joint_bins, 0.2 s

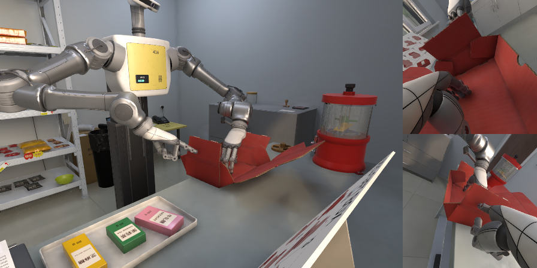R joints 33 65 -50 119 74 -47 -14, 550 -227 875, 2 4 -100, 41 91 4, 0, tips 29 91 94, 33 157 103, 6 43 70, -11 40 63. L joints 43 35 -58 100 60 -53 -10, 605 36 816, 1 -2 -100, -32 95 -2, 99, tips 9 7 134, 25 -107 136, 6 -109 135, -12 -109 131. Torso joints 764. Base. Camera 1114 -641 1165, -68 69 -25, 71 70 0

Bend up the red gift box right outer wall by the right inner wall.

134 131 129 131 132 119 132 0 128 128 128 123 129 126 128 128 128 128 128 128 128 128 128 128 128 128 128 207 128 126 128 128 129 128 128 128 128 128 128 128 128 128 128 128
